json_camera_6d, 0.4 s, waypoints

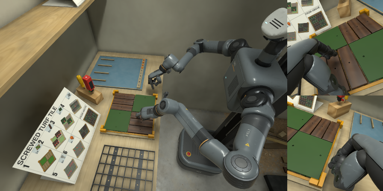R 70 -60 1036, -1 87 50, -98 -11 18, 0, tips 24 44 81, 23 47 124, 6 44 75, -13 40 67. L 28 122 887, 7 44 89, 100 0 -7, 93, tips 17 8 123, 28 -99 126, 6 -104 124, -13 -40 67. Base. Camera 1726, 0 -63 -77
{"right": {"position": [0.070, -0.060, 1.036], "rotation": [-0.210, 0.485, -0.849, -0.978, -0.109, 0.180], "gripper": 0.000, "thumb": [0.024, 0.044, 0.081], "index": [0.023, 0.047, 0.124], "middle": [0.006, 0.044, 0.075], "ring": [-0.013, 0.040, 0.067]}, "left": {"position": [0.028, 0.122, 0.887], "rotation": [0.035, -0.897, 0.441, 0.997, 0.002, -0.075], "gripper": 0.093, "thumb": [0.017, 0.008, 0.123], "index": [0.028, -0.099, 0.126], "middle": [0.006, -0.104, 0.124], "ring": [-0.013, -0.040, 0.067]}, "base": [0.000, 0.000, 0.000]}

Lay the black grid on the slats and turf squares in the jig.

{"right": {"position": [0.070, -0.060, 1.036], "rotation": [-0.210, 0.485, -0.849, -0.978, -0.109, 0.180], "gripper": 0.000, "thumb": [0.023, 0.044, 0.081], "index": [0.023, 0.046, 0.124], "middle": [0.006, 0.044, 0.075], "ring": [-0.013, 0.040, 0.067]}, "left": {"position": [-0.032, 0.243, 0.794], "rotation": [0.077, -0.849, 0.522, 0.996, 0.046, -0.073], "gripper": 0.094, "thumb": [0.017, 0.008, 0.123], "index": [0.029, -0.102, 0.125], "middle": [0.006, -0.102, 0.124], "ring": [-0.013, -0.040, 0.067]}, "base": [0.000, 0.000, 0.000]}
